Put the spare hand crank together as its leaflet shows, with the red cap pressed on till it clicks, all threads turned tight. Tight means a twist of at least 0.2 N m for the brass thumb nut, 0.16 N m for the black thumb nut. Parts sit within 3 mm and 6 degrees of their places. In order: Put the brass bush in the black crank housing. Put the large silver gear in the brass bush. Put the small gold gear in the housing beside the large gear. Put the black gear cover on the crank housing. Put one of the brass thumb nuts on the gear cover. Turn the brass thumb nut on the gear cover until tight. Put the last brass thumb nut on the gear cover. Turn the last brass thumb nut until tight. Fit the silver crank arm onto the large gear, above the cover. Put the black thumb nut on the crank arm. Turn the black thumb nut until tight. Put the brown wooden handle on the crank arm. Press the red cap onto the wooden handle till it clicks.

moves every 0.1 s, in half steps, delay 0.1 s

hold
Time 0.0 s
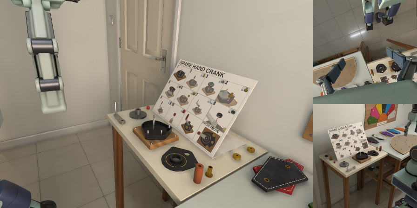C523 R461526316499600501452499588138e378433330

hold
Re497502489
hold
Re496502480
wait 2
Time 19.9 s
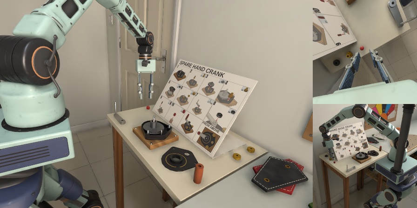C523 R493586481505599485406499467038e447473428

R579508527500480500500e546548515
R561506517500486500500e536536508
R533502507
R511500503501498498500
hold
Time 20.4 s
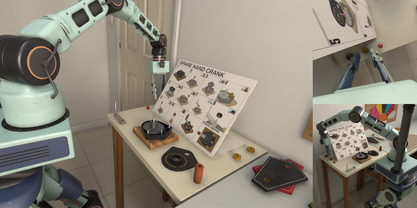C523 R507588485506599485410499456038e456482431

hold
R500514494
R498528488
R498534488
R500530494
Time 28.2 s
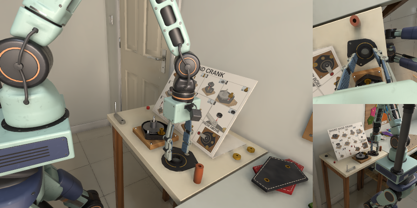C523 R521595374500600500417500445060e476450373

R499516498
hold
hold
R500498500500500500460
R500500500500500500460
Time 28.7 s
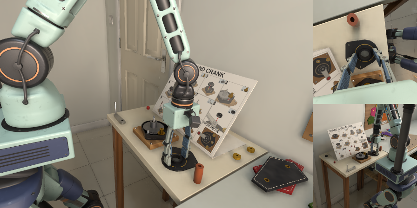C523 R520598374500600500416500445060e478451373

R500500500500500500460
R500500500500500500460
R500500500500500500490
R500500500500500500490
R500500500500500500490
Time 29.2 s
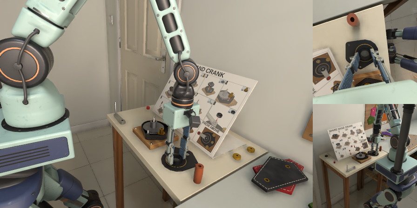C523 R520598373500600500416500445041e478451373

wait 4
R501474504500502500500
R498448509500510500500
R488430522500528500500
R480424537500546500500
R472426554500566500500
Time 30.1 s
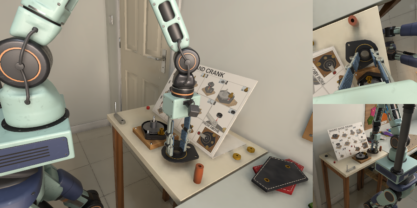C523 R519586377500600500409500458041e466444375

R466438567500582500500
R463456572500590500500
R463464578502596499500
R462470576502596501500
R462474576502594501500e457496525
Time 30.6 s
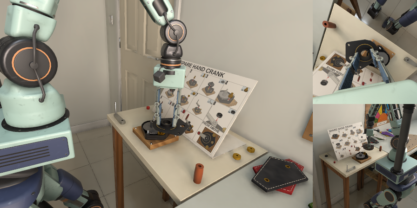C523 R509573395500600499406500535041e449439381

R464484574502592499500
R464494569502586499500
R476510547502560499500
R488522529502538499500
R495518512500516500500
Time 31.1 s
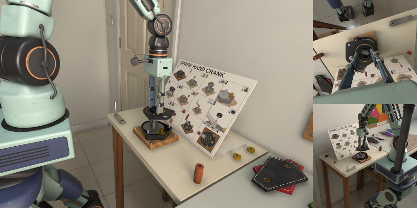C523 R501572412500600500452500588041e443440389

hold
hold
hold
R500504500500500500500
R498510501
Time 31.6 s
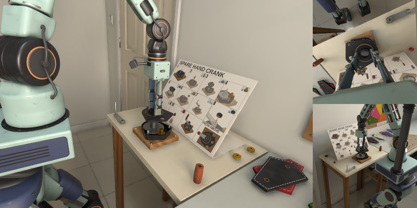C523 R501573413500600500456500590041e444441390

R498522501
R500530500
R500532500
R500528500
R499520498
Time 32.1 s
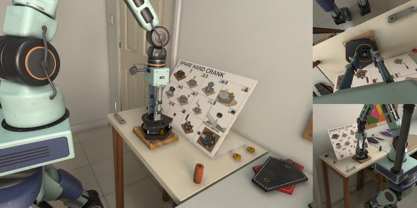C523 R500581413500600500456500590041e448444394

R499514498
R500512500
R500510500
R500506500
hold
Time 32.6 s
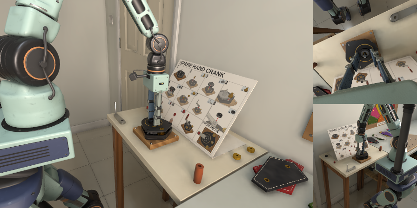C523 R500585413500600500456500590041e450445396

hold
R500504500
R500512500
R500514500
R500510500500500500513
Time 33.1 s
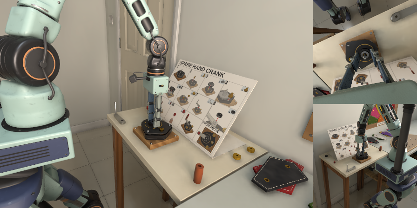C523 R500587413500600500456500590041e451446397

R500504500
hold
hold
hold
hold
R500474500
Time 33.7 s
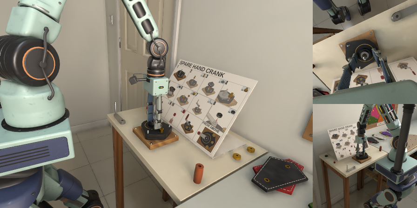C523 R500588413500600500456500590054e451447397

R503446497500498500500
R517434489501488498500
R535440477501476498500
R552460457503462497500e508488464
R563482439505452494497
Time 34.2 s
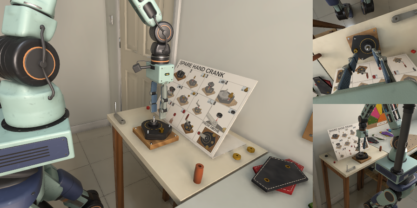C523 R507573408502600502441499581054e448441387

R564504427505448494500
R564516420505448494494
R561524417505448494500
R557524418505448494500
R557524418507448494500
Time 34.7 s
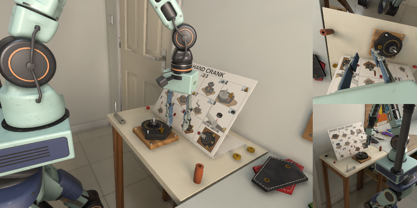C523 R524577387504600509410499544048e462443377

R560524422507448496496
R568526427508446498500
R573526438508444498500e578544462
R582528454508444498500e580554468
R592528473506444500500
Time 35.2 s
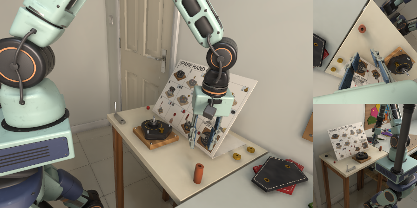C523 R544584369498598518400499495044e483454366

R594526495506446500500
R594522516506452500500
R591518533506458500500
R585518541504464501500
R571514541504474499500
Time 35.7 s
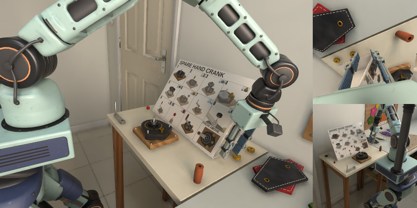C523 R568590374487597521412498452044e503476363

R552508535504482499500
R529502519
R511500507501498498500
hold
hold
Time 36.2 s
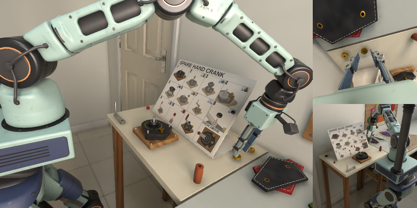C523 R575591379485597522417500445044e507485363

R499514504
R497526509
R495530510
R496526507
R499516502
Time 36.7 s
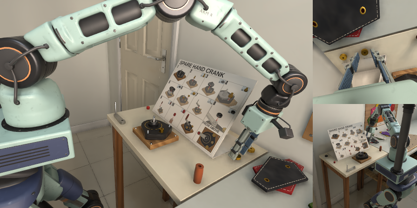C523 R575597380486597522416500445044e508487364

hold
hold
R500498500500500500460
R500500500500500500460
R500500500500500500460
R500500500500500500463
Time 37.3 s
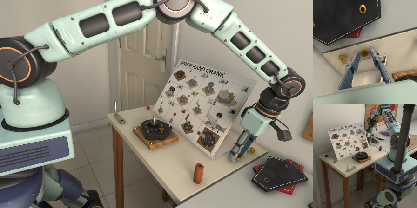C523 R575598381486597522416500445032e508487364

hold
hold
hold
hold
R498468499
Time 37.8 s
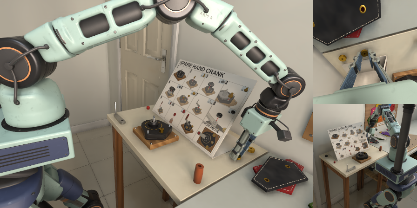C523 R575598381486597522416500445024e508487364

R493436496
R471418488e464432505
R444424479e450416500
R418440478
R401460482499496502500
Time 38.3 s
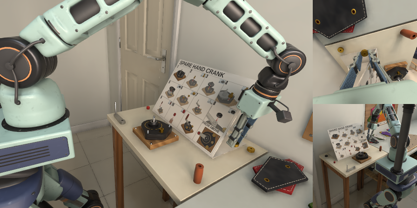C523 R564580377487597522416501445024e497468363

R393478497499482502500
R391488512499466502500
R391494526499454502500
R396496535501450502500
R397496545501446502500
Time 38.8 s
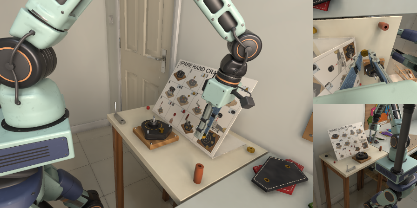C523 R534576381481597516437501422024e481452364

R398494549499448502500
R401496553499448502500
R402498550501448502500e453476524
R401504546501450502500e457480523
R404514541501452502500
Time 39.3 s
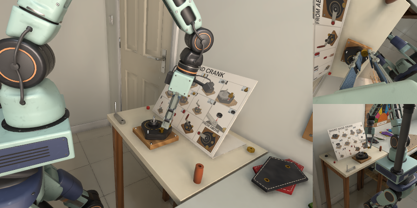C523 R507576393475597505481500402024e468444369

R427528528501462502500
R456534515501478502500
R479524506501490502500
R494508502
hold
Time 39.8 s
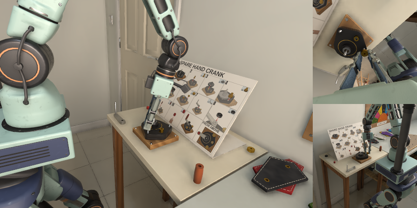C523 R495582397474597500502500400024e467444372

hold
R500504500
R500508500
R500512500
R500514500
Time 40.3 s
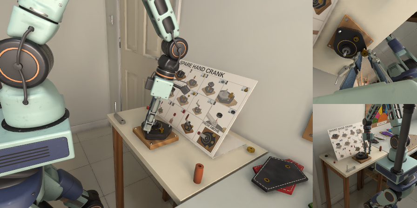C523 R495583397474596500501500400024e468445373

R500514500
R502512499
R500508500
hold
R500502500
hold
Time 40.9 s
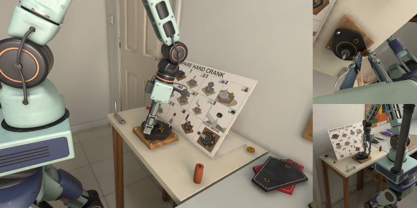C523 R496586397474596500501500400024e470446373

R500502500500500500515
hold
hold
hold
R500500500499496498500
R500498500502478491500
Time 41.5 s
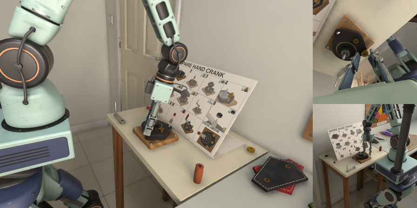C523 R496586397474597500502500400039e470446373

R499496502503456482500
R499496502505434475500e472480477
R501500502508424472500e477480459
R502502499512432476500e485486458
R498504501510450484475
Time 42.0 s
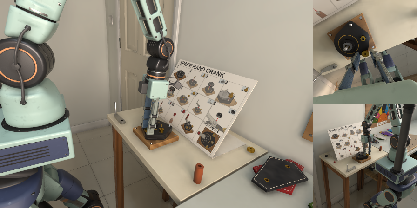C523 R496586397494600497551500414039e464442367

R499502502506472492500e498496480
hold
R502500499
hold
hold
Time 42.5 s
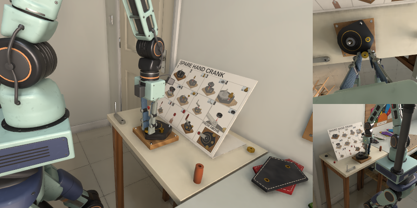C523 R496586397501600500566499425024e464441364

hold
hold
R500502500501550502500e501502502
R500502500502600501500
R500502500502620501500
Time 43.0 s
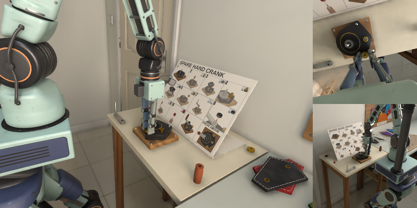C523 R496586397500600500536500407024e463441365

R500502500500624500500
R500502500500624500500
R500502500500620500500
R500502500501620502500
R500502500502620499500
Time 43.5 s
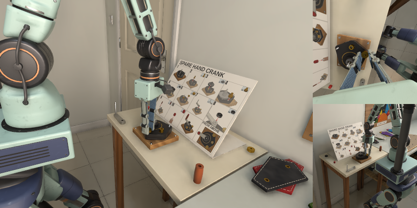C523 R496586397500600500431500428024e460441372

R500502500502618499500
R501502502500620500500
R501502502500622500500
R501502502502620499500
R501502502502620499500
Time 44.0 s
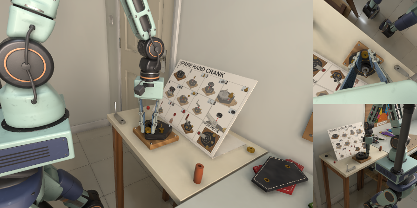C523 R495586397500600500405500530024e456441377

R501502502502620499500
R502502501500622500500
R502502501500618500500
R502502501502618499500
R502500501502620499500e483504532
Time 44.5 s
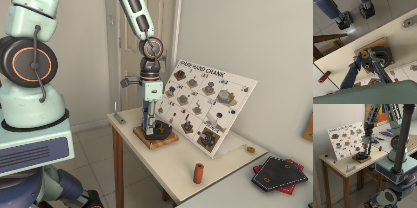C523 R495586397500600500486500599024e453441384

R502500501502618499500
R502500499501622498500
R504500499501620498500
R504500499502620499500
R504500499502618499500
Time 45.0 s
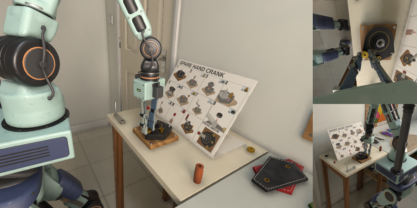C523 R495587398499600500582500557024e448443392

R504500499499620498500
R502500499499620498500
R501500498499620498500
R501500498499618498500
R501500498499620498500
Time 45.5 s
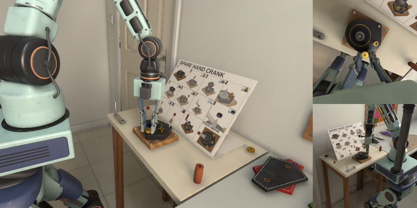C523 R496587398500600501587501450024e443447402

R501500498500618500500e471532557
R501500498500610500500
R501500498498568499500e479526540
R501500498498526499500
hold
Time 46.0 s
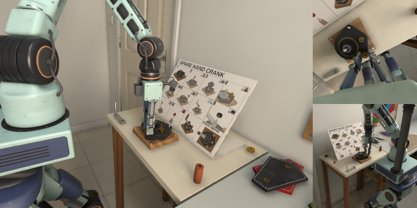C523 R496587398500600500529500404024e437453413

hold
R501500498500498500511
hold
hold
hold
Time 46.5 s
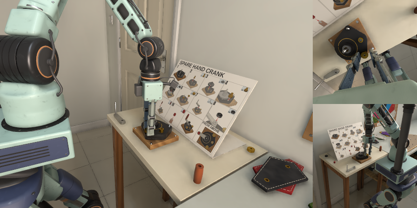C523 R496587397500600501529501404035e438453412

R498500501498474501500
R499500502498426501500
R499500502500392500500
R500500500500382500500
R500500500500380500500
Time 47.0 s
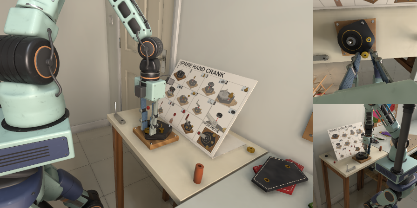C523 R496587397500600500584500445035e441448405

R501500502500380500500e520482463
R500500500498380501500
R500500500498380501500
R502500499500382500500
R500500500500380500500
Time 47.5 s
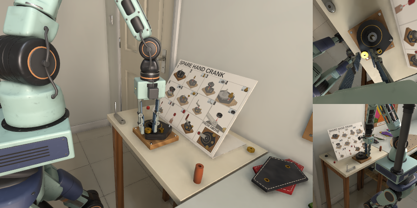C523 R496587398500600500585500552035e447444394

R500500500500382500500
R500500500498380501500
R500500500498378501500
R500500500500380500500
R500500500500382500500
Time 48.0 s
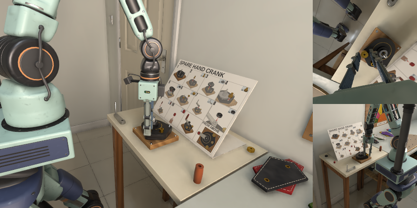C523 R496587398500600500489500599035e452441385

R500500500498384501500
R498500501498380501500
R500500500498382501500e511498480
R499500498500380500500
R500500500500382500500
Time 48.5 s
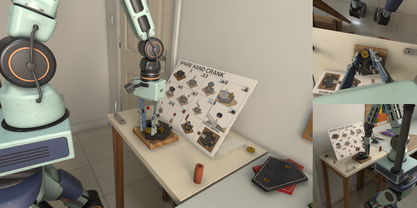C523 R496587398500600500406500534035e456441379

R500500500498382501500
R500500500498382501500
R500500500500382500500
R500500500500380500500
R500500500500380500500e511500482
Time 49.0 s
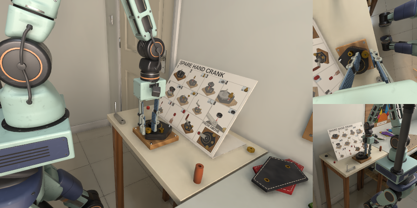C523 R496587397500600500429500430035e460441372

R500500500498382501500
R500500500498380501500
R500500500500382500500
R500500500500408500479
R499500498500454500500
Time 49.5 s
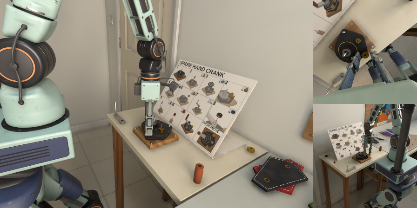C523 R496587397500600500524500403034e463441367

hold
hold
hold
hold
R500500500500528500500
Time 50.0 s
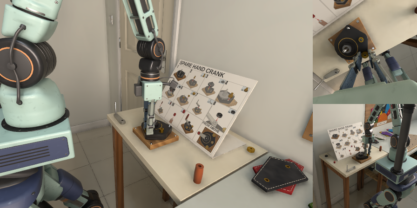C523 R496587397500600500529500404024e463441366

R500500500500574500500
R500500500500608500500
R498500501502618499500
R499500502502620499500
R501500502502618499500
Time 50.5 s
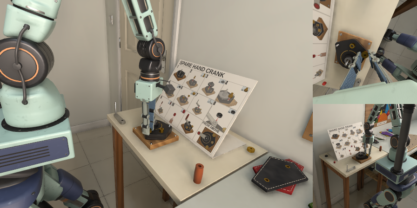C523 R496587397500600500442500419024e460441371

R501500502502620499500
R501500502502618499500
R501500502502622499500
R501500504502620499500e483502528
R501500504502620499500
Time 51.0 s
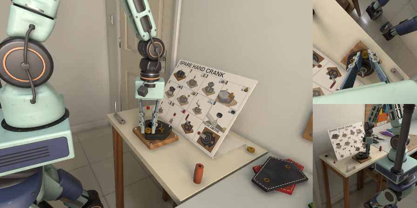C523 R495587397499600500402499518024e457441378

R501500504502620499500
R503500503502618499500
R503500503500618500500
R503500503500620500500
R503500503501620498500
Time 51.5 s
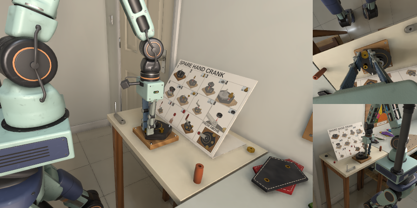C523 R495587397499600500474500597024e453442385

R502500501501618498500
R504500501501618498500
R504500501501618498500e481508535
R504500501501620498500
R504500499501622498500
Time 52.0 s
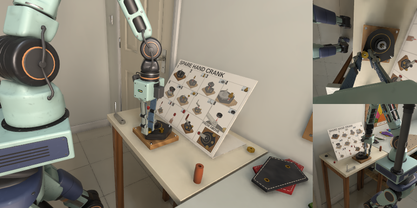C523 R495587398499600500576501565024e448443393

R504500499501618498500
R502500499499618498500
R502500499499618498500
R502500499499618498500
R502500499499620498500
